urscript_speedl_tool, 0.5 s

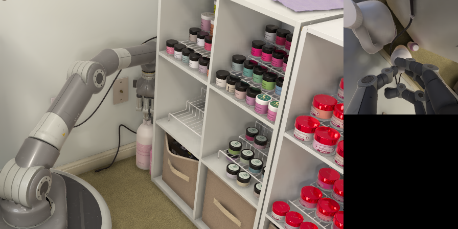R -47 977 1642, 0 100 0, -13 0 -99, 16, tips 0 -19 176, 30 -6 165, 0 21 178, -30 -23 136. Camera 1247, 3 51 86, 100 -6 0

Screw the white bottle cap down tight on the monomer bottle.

speedl(in_tool([-0.004, 0.008, 0.044, 0.00, 0.00, 0.00]), a=5)
rq_move(228)
set_thumb([0.000, 0.000, 0.000])
set_index([0.000, 0.000, 0.000])
set_middle([0.000, 0.000, 0.000])
set_ring([0.000, 0.000, 0.000])
